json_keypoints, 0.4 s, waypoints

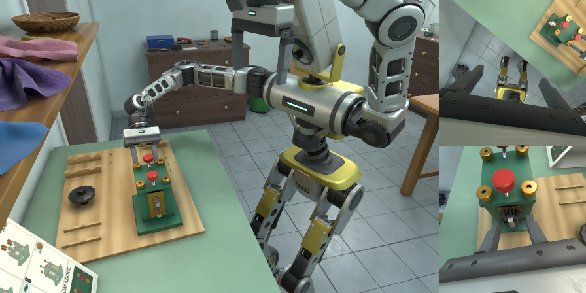R 506 -246 944, 25 67 -70, 96 -26 9, 49. L 392 94 1305, 0 0 -100, 0 -100 0, 110. Base. Camera 830 507 1486, -54 -66 -51, -77 64 0
{"right": {"points": [475.4, -326.1, 1028.2, 472.7, -237.2, 940.6, 538.6, -255.4, 947.1]}, "left": {"points": [391.5, 93.8, 1424.9, 391.7, 28.8, 1304.9, 391.7, 158.8, 1304.8]}, "base": [0.0, 0.0, 0.000]}

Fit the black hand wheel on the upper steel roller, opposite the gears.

{"right": {"points": [483.1, -353.4, 1026.7, 516.1, -283.3, 930.0, 560.7, -274.0, 971.6]}, "left": {"points": [391.6, 94.1, 1424.8, 391.8, 29.1, 1304.8, 391.8, 159.1, 1304.8]}}
